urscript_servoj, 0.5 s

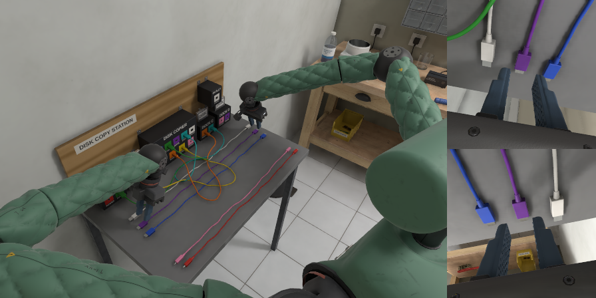R joints 108 36 -124 92 -93 77 -57, 880 -273 52, 12 -32 -94, 93 36 0, 27. L joints 108 55 -119 119 -91 92 -7, 646 335 52, -13 32 -94, -93 -37 0, 27. Torso joints 587. Camera -11 442 875, 64 -40 -65, -50 -86 3
servoj([1.8897, 0.6212, -2.1640, 1.6043, -1.6291, 1.3482, -0.9884]) # right
rq_move(193) # right
servoj([1.8833, 0.9553, -2.0831, 2.0686, -1.5822, 1.6072, -0.1280]) # left
rq_move(193) # left
set_torso([0.587])

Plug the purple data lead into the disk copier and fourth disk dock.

servoj([1.8516, 0.6124, -2.1709, 1.5901, -1.6537, 1.3205, -0.9761]) # right
servoj([1.8542, 0.9458, -2.1111, 2.0604, -1.6156, 1.5666, -0.1188]) # left
